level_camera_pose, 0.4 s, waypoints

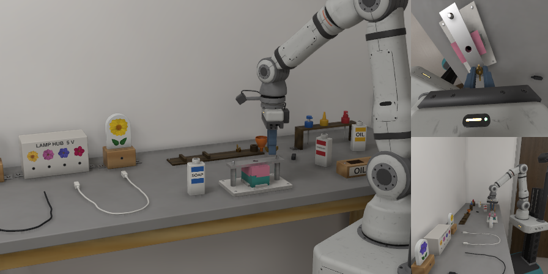R 182 510 1677, 1 100 0, -3 0 100, 16. Base. Camera 613, 0 27 96, 100 1 0
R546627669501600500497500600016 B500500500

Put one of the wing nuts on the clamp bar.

R549628669501600500497500600000
